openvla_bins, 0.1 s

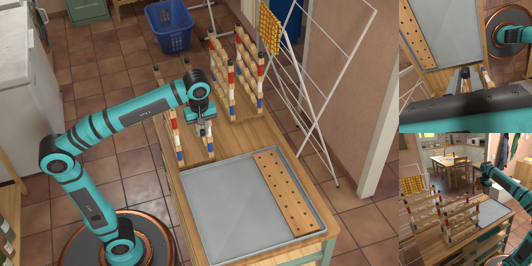R 10 -5 1580, 9 70 71, -96 26 -14, 20. Base. Camera 2300, -8 -70 -71

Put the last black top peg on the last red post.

114 115 131 128 128 128 3 128 128 128
